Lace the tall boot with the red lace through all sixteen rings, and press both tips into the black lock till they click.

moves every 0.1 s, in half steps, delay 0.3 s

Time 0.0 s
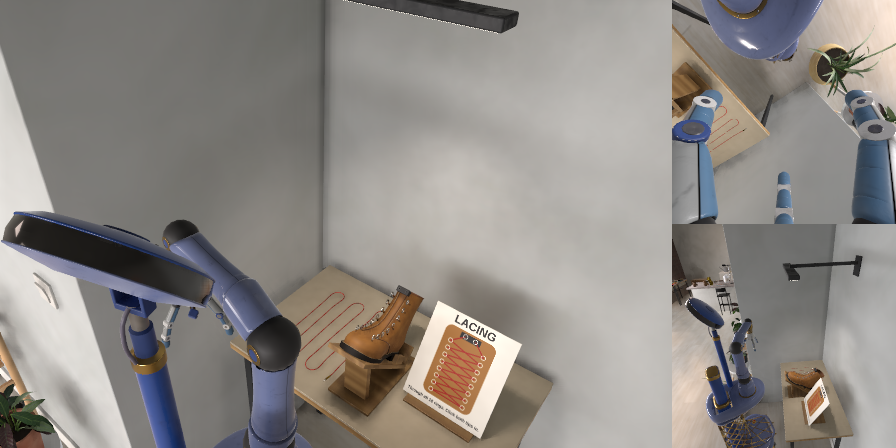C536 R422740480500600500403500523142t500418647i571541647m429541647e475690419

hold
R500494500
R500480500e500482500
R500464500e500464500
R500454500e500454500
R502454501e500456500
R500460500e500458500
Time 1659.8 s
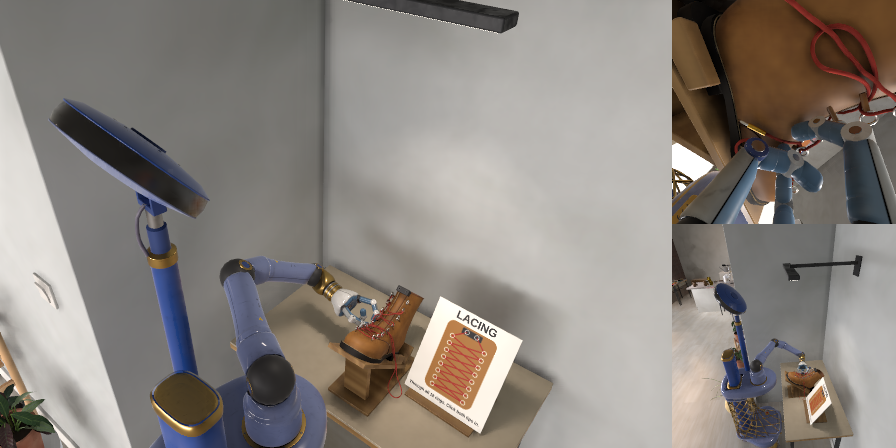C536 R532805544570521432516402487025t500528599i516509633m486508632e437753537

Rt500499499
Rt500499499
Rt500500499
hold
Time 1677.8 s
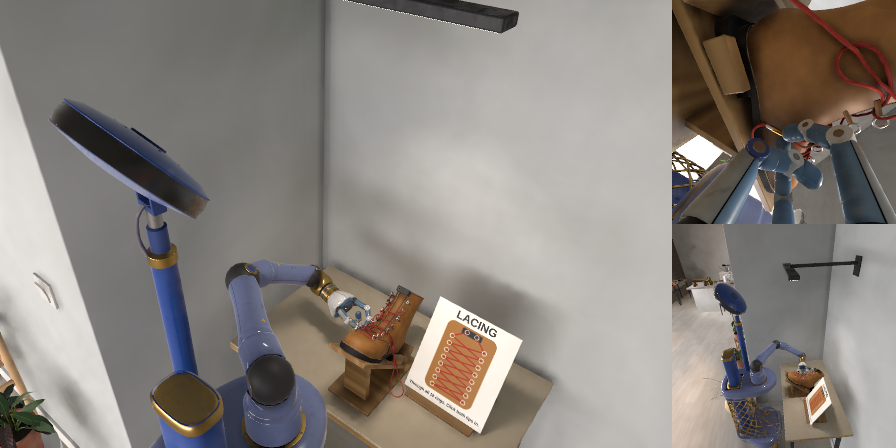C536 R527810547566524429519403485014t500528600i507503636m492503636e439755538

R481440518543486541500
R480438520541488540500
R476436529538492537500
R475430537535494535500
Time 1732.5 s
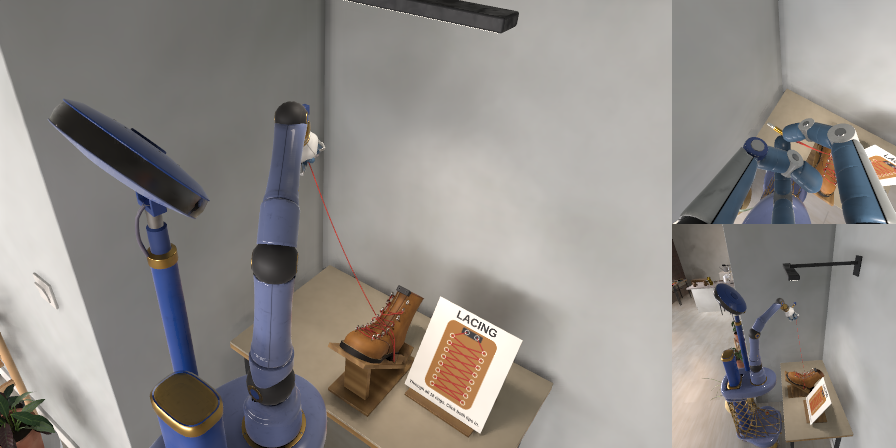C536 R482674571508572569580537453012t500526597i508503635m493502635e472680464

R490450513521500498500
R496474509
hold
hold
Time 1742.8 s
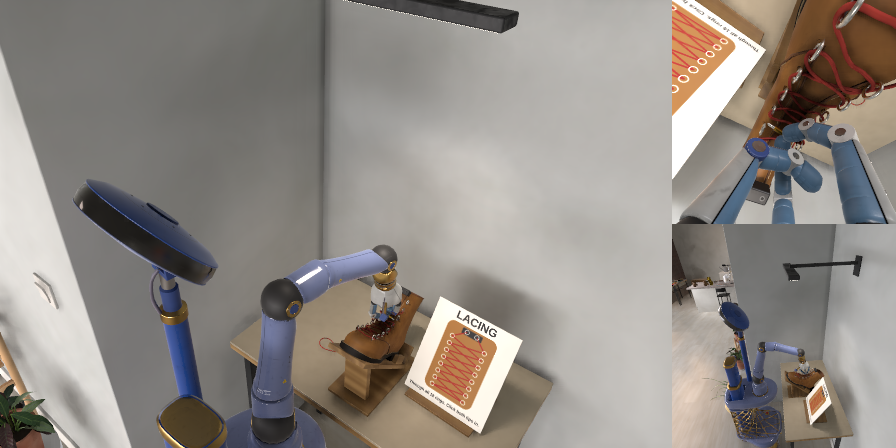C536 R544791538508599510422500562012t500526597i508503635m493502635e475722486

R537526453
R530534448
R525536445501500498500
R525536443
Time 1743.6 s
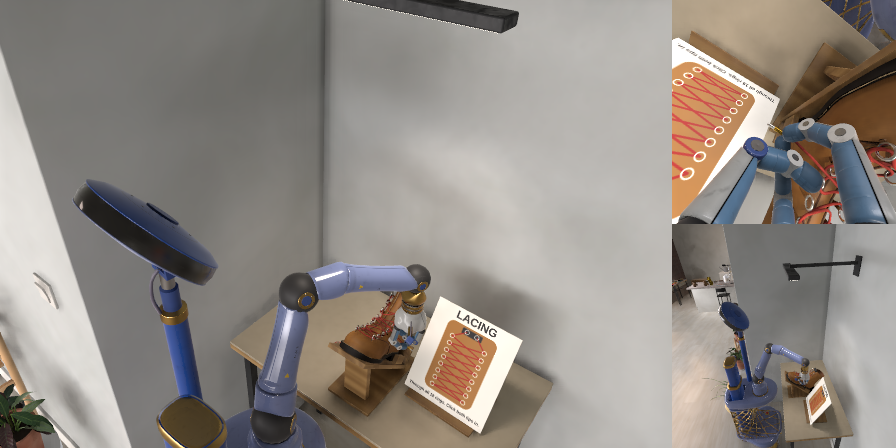C536 R557802517500600500422500562012t500526597i508502635m494502635e483724489

R553514416e538510499
R553512416e543512497
R552512418e546516496
R552514418e548518495
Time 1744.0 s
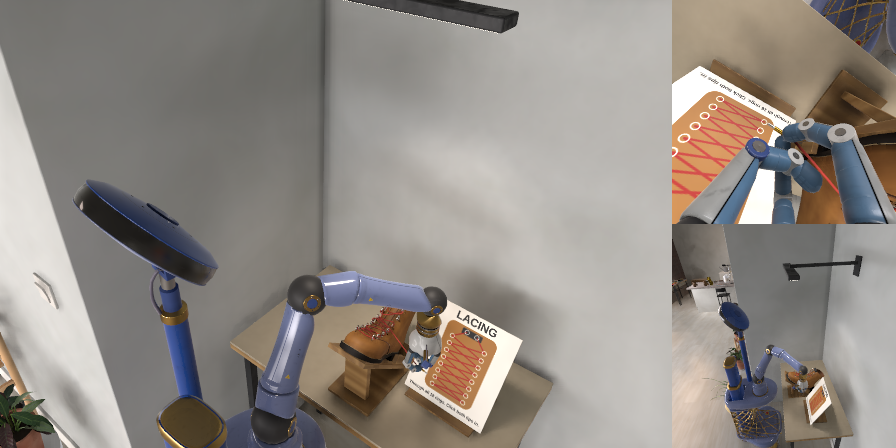C536 R567806500500600500422500562012t500526597i508503635m494502635e490726489

R551512420e550518492
R540510435e541516492
R528508453
R514504478
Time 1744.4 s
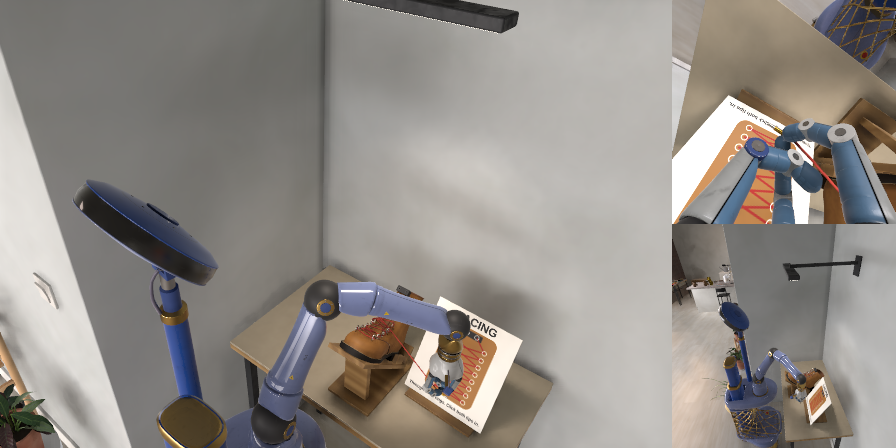C536 R579809482500600500422500562012t500526597i508503635m494502635e501730487

R503500493
hold
hold
hold
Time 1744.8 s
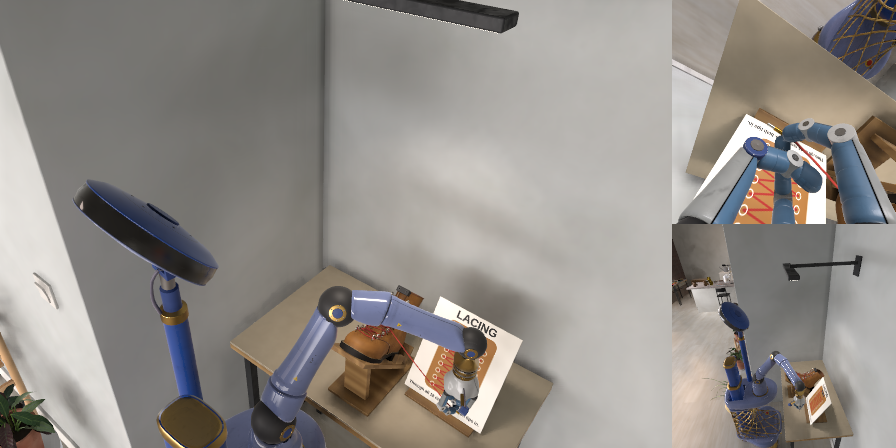C536 R584810474500600500422500562012t500526597i508503635m493502635e505731486

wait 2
Ri496499497
Rt500501501
hold
Rt500501502
Rt500501502
Rt500501502i496499498
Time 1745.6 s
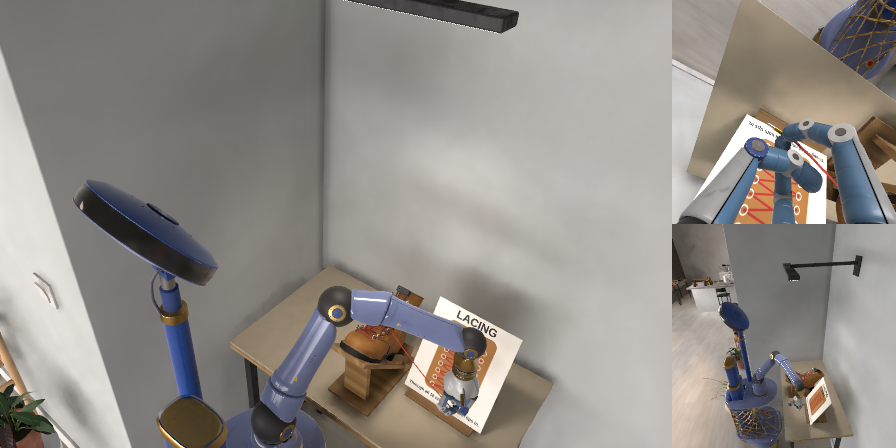C536 R584810474500600499422501562012t500527598i509503635m494502635e505731486

hold
Re502496490
R500500500502500501500e502490472
Re502488461
R500500500e501488459
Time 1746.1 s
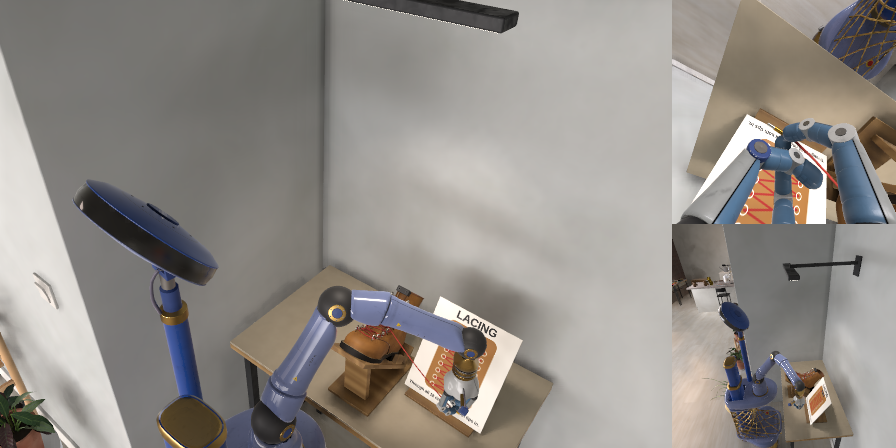C536 R584810474500600500422500562013t500528600i509503635m494502635e505731485

Re500488461
Re502490461
Re503494464
hold
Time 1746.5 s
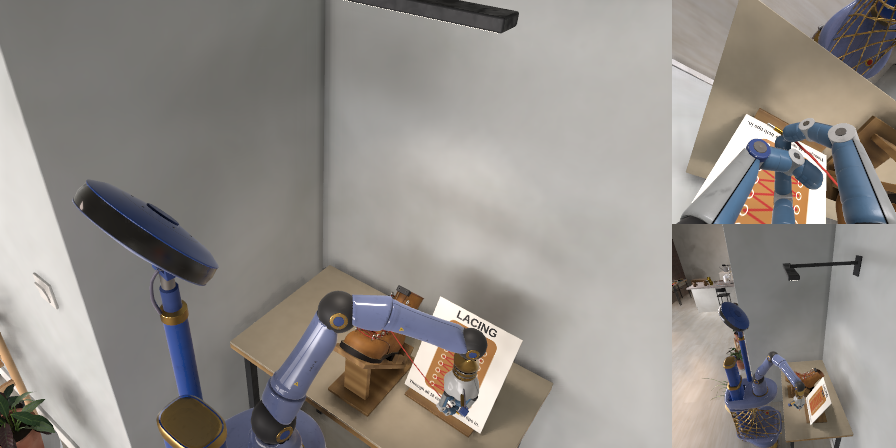C536 R584810474500600500422500562013t500528600i509503635m494502635e505728477

hold
hold
hold
R492488518
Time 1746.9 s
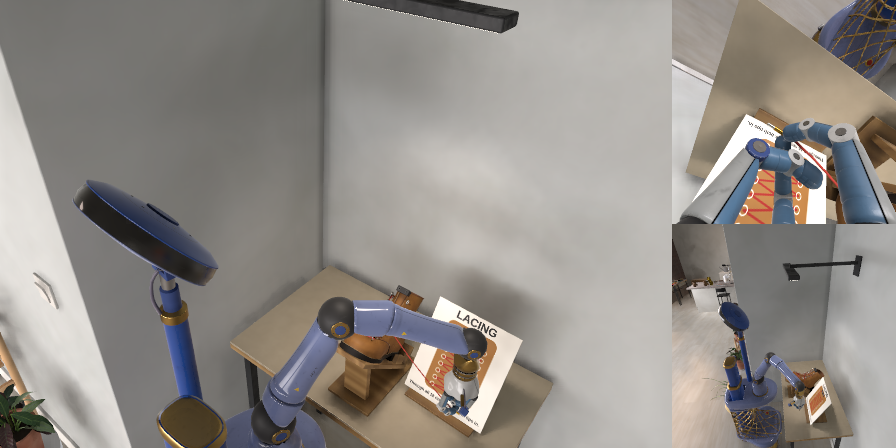C536 R584810474500600500422500562013t500528600i509503635m494502635e505728473

R482476540
R474466558
R470460567
R468458571
R468458571499500502500
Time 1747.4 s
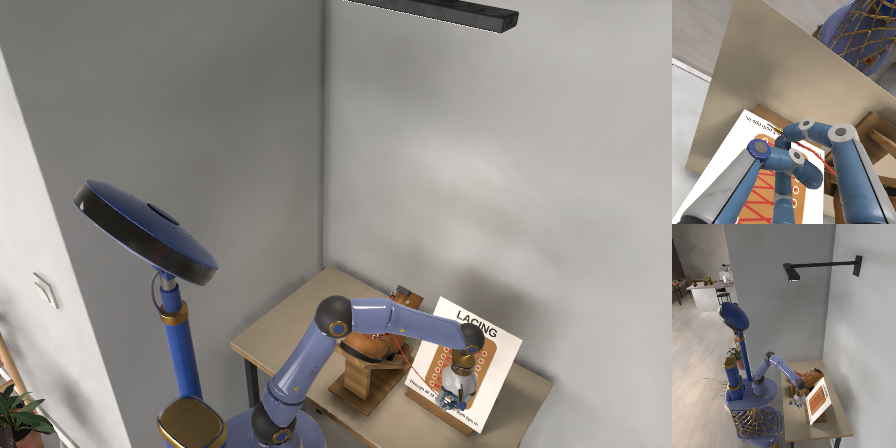C536 R581807480500600500422500562013t500528600i509503635m494502635e501726474

R470456572
R470458572
R468458571
R466460570
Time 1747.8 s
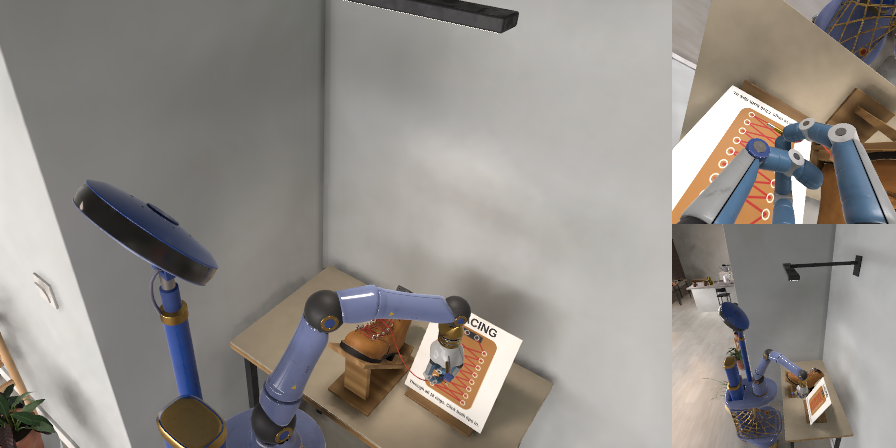C536 R574797497500600499422501562013t500528600i509503635m494502635e496724476

R464466571
R461474572
R454494569
R445512563
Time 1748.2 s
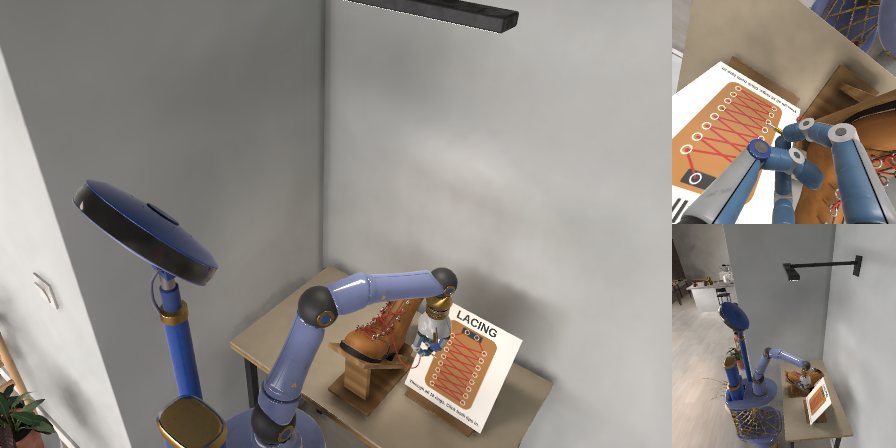C536 R568789510500600499422501562013t500528600i509502635m494502635e493724479

R444520556499500502500
R444520552
R446516546
R448512542
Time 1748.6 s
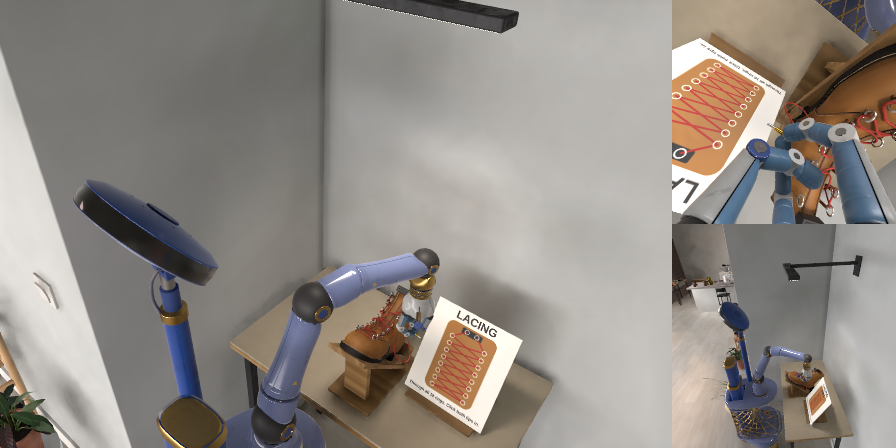C536 R557789524500600499422500562013t500528600i509502635m494502635e489723481

R452508538
R458504536503500499500
R473500532516500490500
R489498530530500478500
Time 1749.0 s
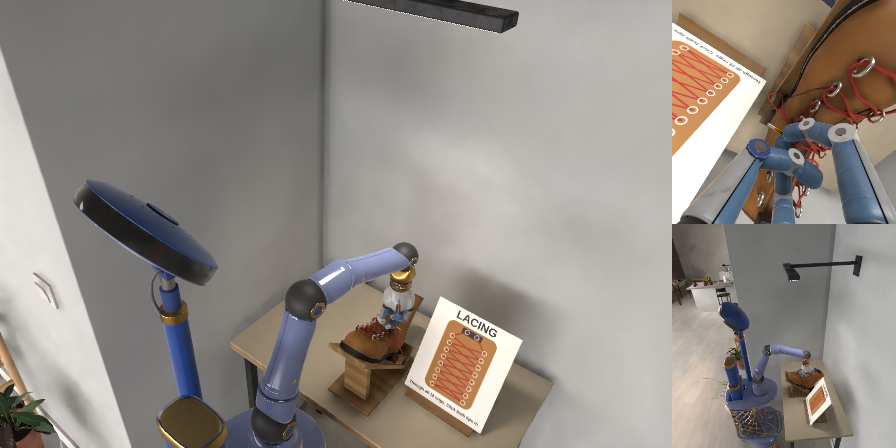C536 R546792534500600499422500562013t500528600i509502635m494502635e485722481

R501494527540500470500
R509494528541502463500
R512494523522508457500
R510496518499514453500
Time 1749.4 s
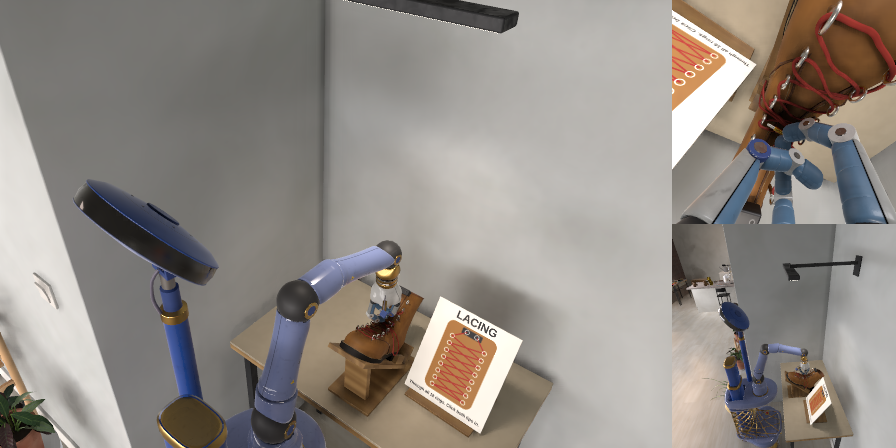C536 R541792541510599513422500562013t500528600i509502635m494502635e478719474

R509502515492512464500
R508506510494508480500
hold
R503504503499500497500t500499499
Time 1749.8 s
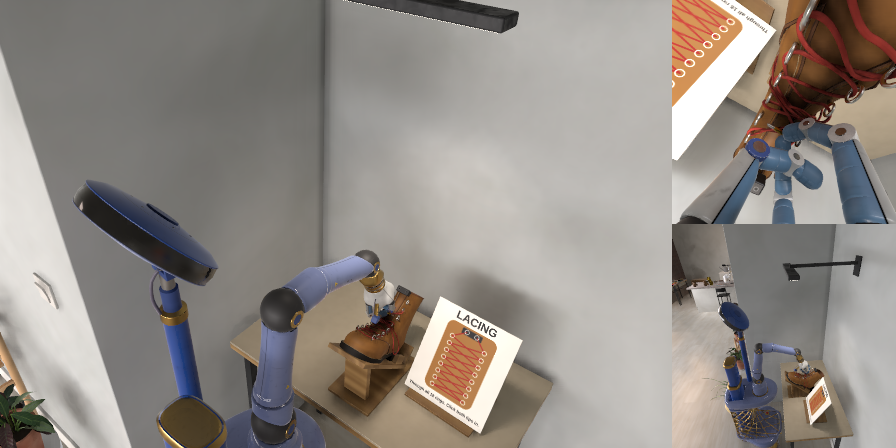C536 R544792546539589521428516567013t500528600i509502635m494502635e473718469

hold
hold
Rt500499499
R500502500
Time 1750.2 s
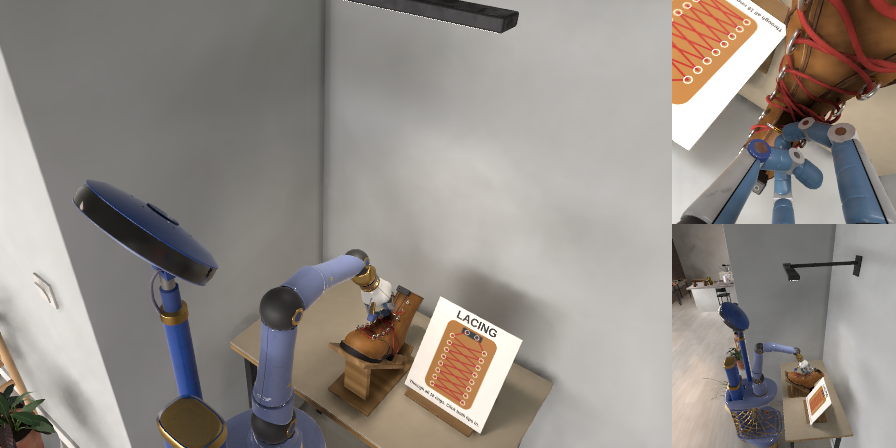C536 R545792547545587519431521569013t500528600i509502635m494501635e473718470

R501502498501498503500m503501499
R501502498505496509500
R502500495510492516500
R506496492515488520500
R507494490515488520500t500501502
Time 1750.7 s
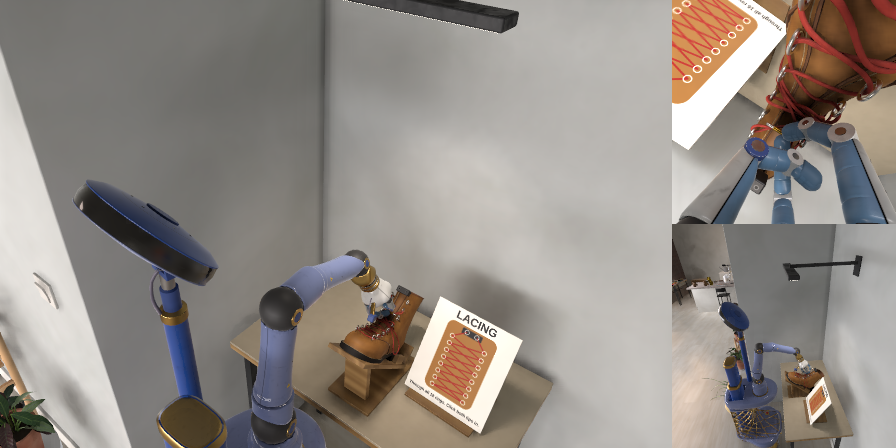C536 R545792547544588520430519568012t500527598i509501635m494501635e473718469

R503494493516488518500t500500499
R502496495511490514500t500500498
R503498497507494510500t500500498
hold
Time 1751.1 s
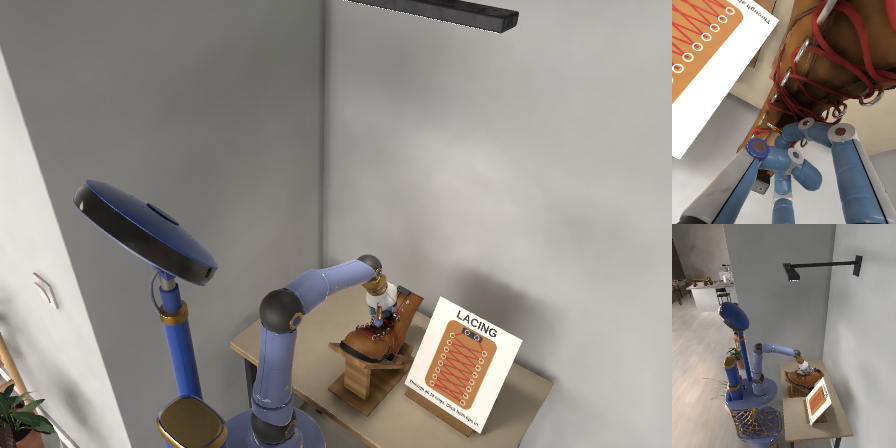C536 R546792546530590532423503563012t500527599i509502635m494502635e474718467

R500500500502500501500
hold
hold
R503500499
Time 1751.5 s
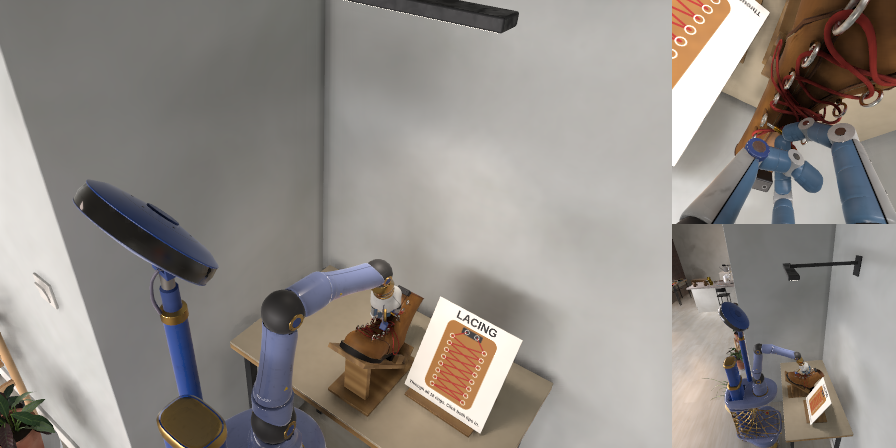C536 R546791545523590537420495560012t500527597i509502635m494502635e474718467

R503502497
R506502496
R507504494
R509504495
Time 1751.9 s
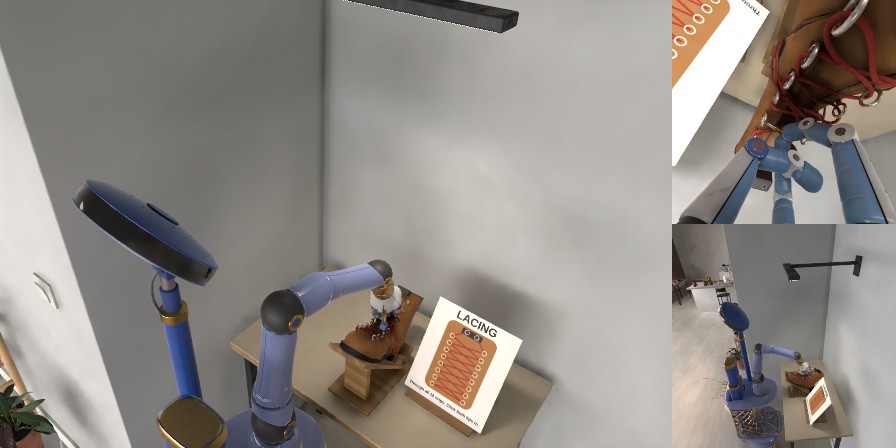C536 R546791545523590538420495560012t500527597i509502635m494502635e474718467

R508502497
R505500498
R502500496
R503502497
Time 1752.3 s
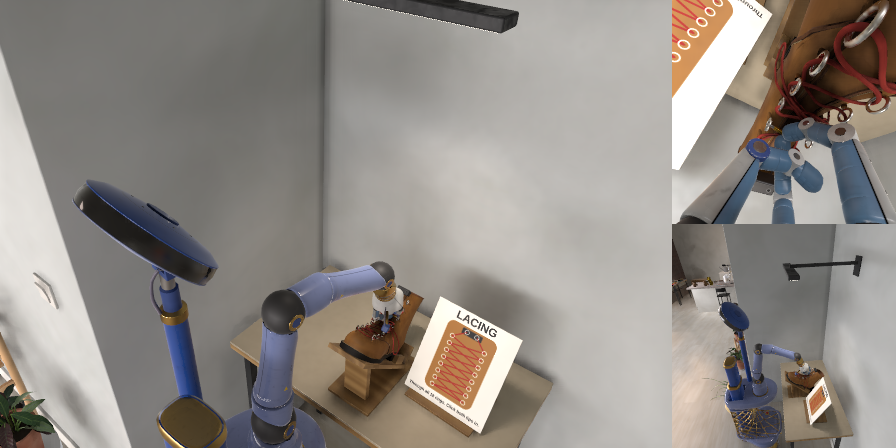C536 R548792544523590538421495560012t500527597i509502635m494502635e475718467

R506502496
R508502497
R506502496
R508504497
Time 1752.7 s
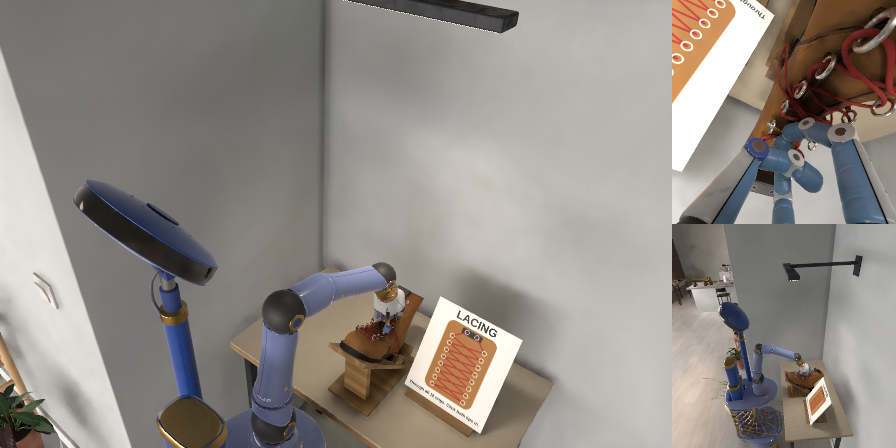C536 R548793544523590538420495560012t500527597i509502635m494502635e475718468

R508504497
R506500496
R502496496
R502496496
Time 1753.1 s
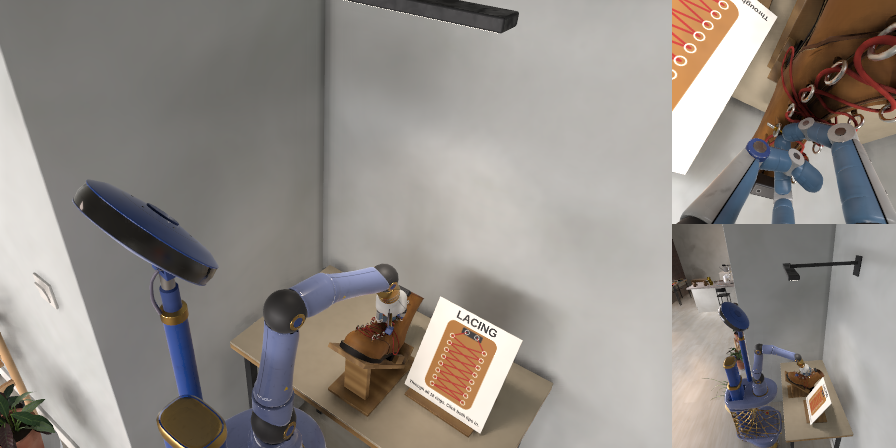C536 R550793543523590538420495560012t500527597i509502635m494502635e476718468

R502496496
hold
hold
hold
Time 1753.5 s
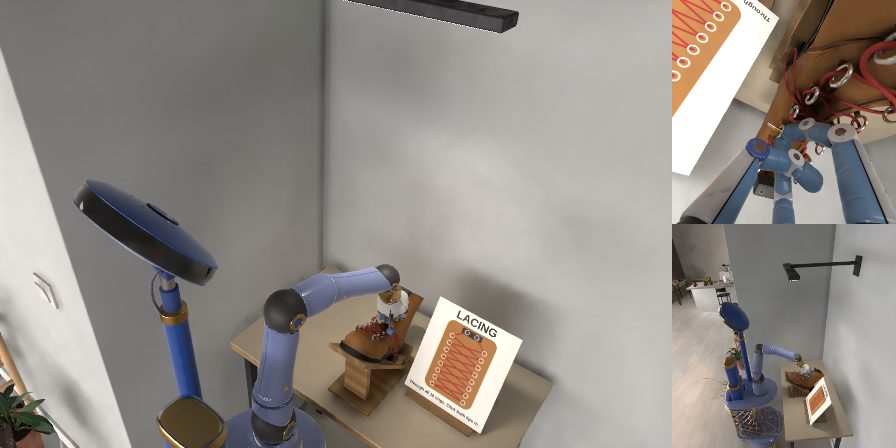C536 R550793542523590538420495560013t500527597i509503635m494502636e476718468

Rt500477529i497500496m500501496
Rt500464533i502504496m495504496
Rt500460529i507507495m490507495
Ri508507497m490507497
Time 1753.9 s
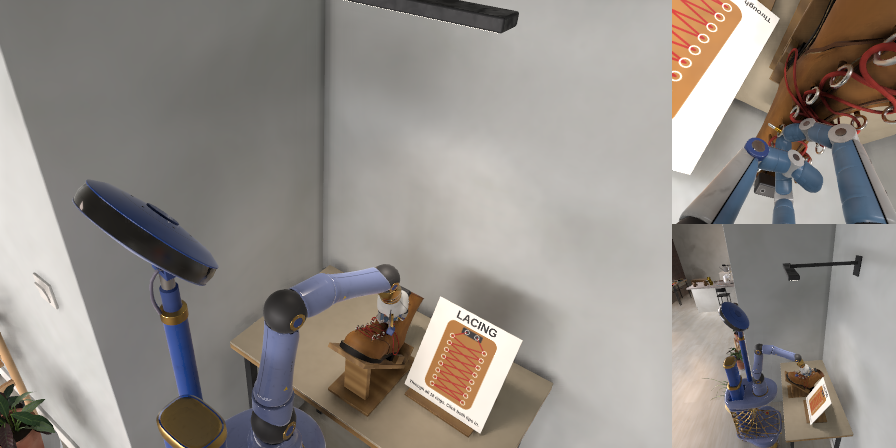C536 R551793542523590537421495561007t500518612i508504634m493503634e476718468

R500498500i504504499m496504499
R499496497t500491504i502500502m499501502
R498490495t500496501i500499502
R496486494m501499501
